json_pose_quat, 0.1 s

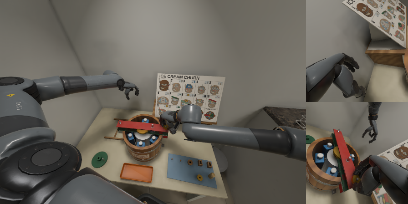R 467 98 247, 0 1 -100, 51 86 1, 20, tips 12 29 123, 25 64 124, 6 66 124, -13 41 58. L 615 410 263, 2 0 -100, -92 38 -2, 56, tips 17 -10 124, 27 -83 125, 6 -83 125, -13 -40 67. Base. Camera 127 33 745, 68 29 -67, 39 -92 0
{"right": {"position": [0.467, 0.098, 0.247], "rotation": [0.001, 0.266, 0.964, 0.003], "gripper": 0.020, "thumb": [0.012, 0.029, 0.123], "index": [0.025, 0.064, 0.124], "middle": [0.006, 0.066, 0.124], "ring": [-0.013, 0.041, 0.058]}, "left": {"position": [0.615, 0.410, 0.263], "rotation": [0.010, -0.556, 0.831, -0.008], "gripper": 0.056, "thumb": [0.017, -0.010, 0.124], "index": [0.027, -0.083, 0.125], "middle": [0.006, -0.083, 0.125], "ring": [-0.013, -0.040, 0.067]}, "base": [0.000, 0.000, 0.000]}

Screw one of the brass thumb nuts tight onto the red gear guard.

{"right": {"position": [0.468, 0.098, 0.248], "rotation": [0.002, 0.329, 0.944, 0.003], "gripper": 0.005, "thumb": [0.023, 0.065, 0.108], "index": [0.024, 0.048, 0.118], "middle": [0.006, 0.048, 0.116]}, "left": {"position": [0.615, 0.409, 0.263], "gripper": 0.057, "index": [0.026, -0.083, 0.125], "middle": [0.006, -0.084, 0.125]}}
